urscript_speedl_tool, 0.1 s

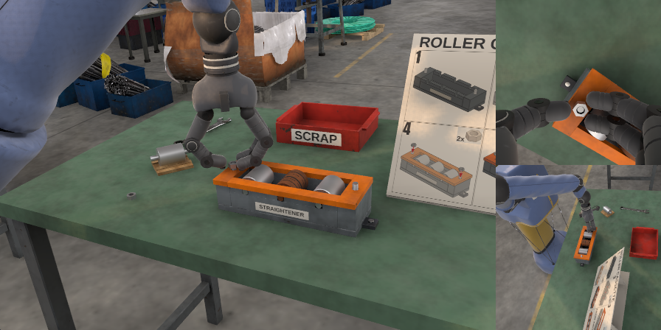R -62 384 831, 0 100 0, 100 0 4, 17, tips 0 -21 158, 15 19 161, -15 19 160. Base. Camera 1306, -4 42 91, 100 8 0

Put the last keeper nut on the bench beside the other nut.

speedl(in_tool([0.007, 0.001, -0.004, 0.03, 0.01, 1.78]), a=5)
rq_move(227)
set_thumb([0.000, 0.000, 0.000])
set_index([0.000, 0.000, 0.000])
set_middle([0.000, 0.000, 0.000])
set_base([0.000, 0.000, 0.00])
